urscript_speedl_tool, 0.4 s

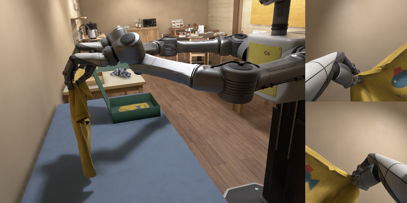R -344 212 1013, -55 82 -16, -79 -57 -23, 0, tips 17 43 134, 26 54 136, 7 53 136, -11 51 131. L -281 212 749, -56 82 -10, 81 57 14, 0, tips 17 -43 135, 27 -55 136, 7 -51 135, -11 -51 132. Base. Camera 649, -2 36 93, 100 7 0

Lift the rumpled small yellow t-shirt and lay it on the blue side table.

speedl(in_tool([-0.002, -0.004, 0.001, 0.00, 0.00, 0.00]), a=5) # right
rq_move(255) # right
set_thumb([0.000, 0.000, 0.000]) # right
set_index([0.000, 0.000, 0.000]) # right
set_middle([0.000, 0.000, 0.000]) # right
set_ring([0.000, 0.000, 0.000]) # right
speedl(in_tool([0.000, 0.003, 0.002, 0.00, 0.00, 0.00]), a=5) # left
rq_move(255) # left
set_thumb([0.000, 0.000, 0.000]) # left
set_index([0.000, 0.000, 0.000]) # left
set_middle([0.000, 0.000, 0.000]) # left
set_ring([0.000, 0.000, 0.000]) # left
set_base([0.000, 0.000, 0.000])
